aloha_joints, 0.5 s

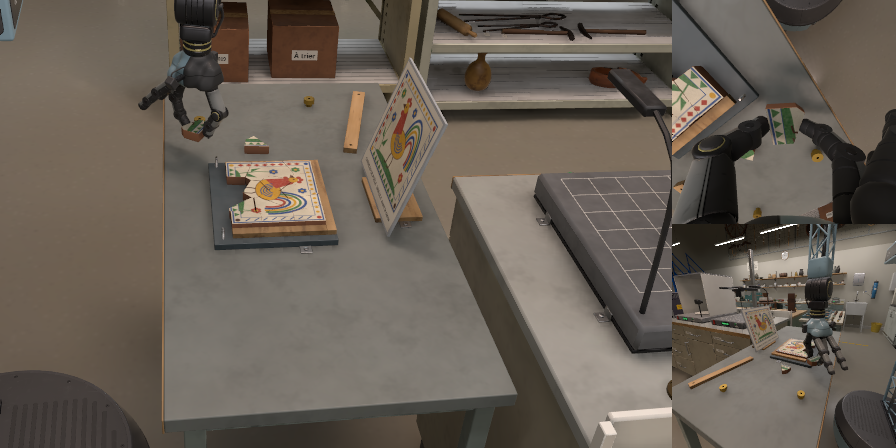R joints -40 70 4 107 -36 3 -60, 452 385 91, -2 3 -100, -74 67 4, 37, tips 0 -31 177, 30 126 156, 0 30 179, -30 126 155. Torso joints 855. Base. Camera 350 -1277 1013, 21 79 -58, 98 -21 7
[-0.690, 1.221, 0.074, 1.875, -0.636, 0.055, -1.053, 0.24, 0.000, -0.031, 0.177, 0.030, 0.126, 0.156, 0.000, 0.030, 0.179, -0.030, 0.126, 0.155, 0.855, 0.000, 0.000, 0.000]

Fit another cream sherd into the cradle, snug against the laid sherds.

[-0.649, 1.207, 0.017, 1.968, -0.237, -0.052, -0.630, 0.15, 0.000, -0.024, 0.175, 0.030, 0.126, 0.155, 0.000, 0.020, 0.177, -0.030, 0.126, 0.156, 0.855, 0.000, 0.000, 0.000]
